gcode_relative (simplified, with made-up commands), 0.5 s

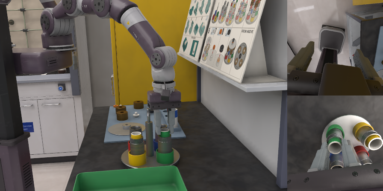R -154 -667 119, 0 1 -100, -45 89 1, 30. L 412 4 232, 0 0 -100, 0 -100 0, 94. Base. Camera -1024 -873 442, 93 29 -23, 29 -96 -4

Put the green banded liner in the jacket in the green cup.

T1 G91 G1 X-0.7 Y0.1 Z-6.7 A0.0 B0.0 C0.0 S20.7
T2 G91 G1 X0.1 Y0.0 Z-0.1
